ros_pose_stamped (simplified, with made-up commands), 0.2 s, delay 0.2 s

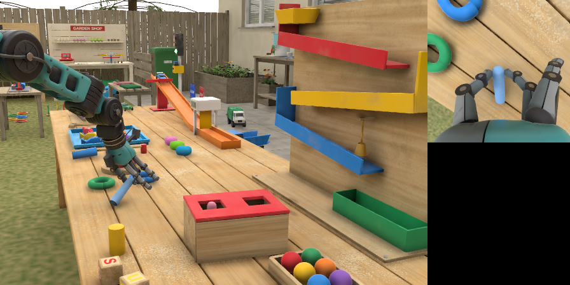R 571 501 57, 30 26 -92, 66 -75 0, 18, tips 0 -18 122, 19 81 113, 0 15 123, -19 81 113. Camera 357 -718 446, 35 91 -23, 93 -36 0
pose: {position: {x: 0.5710, y: 0.5015, z: 0.0567}, orientation: {x: -0.916, y: -0.346, z: -0.192, w: 0.070}}
gripper: {position: 0.0176}
thumb: {thumb_x: 0.0000, thumb_y: -0.0178, thumb_z: 0.1218}
index: {index_x: 0.0193, index_y: 0.0808, index_z: 0.1131}
middle: {middle_x: 0.0000, middle_y: 0.0146, middle_z: 0.1230}
ring: {ring_x: -0.0193, ring_y: 0.0808, ring_z: 0.1131}

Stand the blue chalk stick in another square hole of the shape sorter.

pose: {position: {x: 0.5497, y: 0.4824, z: 0.0849}, orientation: {x: -0.928, y: -0.350, z: -0.121, w: 0.043}}
gripper: {position: 0.0147}
thumb: {thumb_x: 0.0000, thumb_y: -0.0166, thumb_z: 0.1210}
index: {index_x: 0.0193, index_y: 0.0850, index_z: 0.1091}
middle: {middle_x: 0.0000, middle_y: 0.0129, middle_z: 0.1224}
ring: {ring_x: -0.0193, ring_y: 0.0850, ring_z: 0.1091}
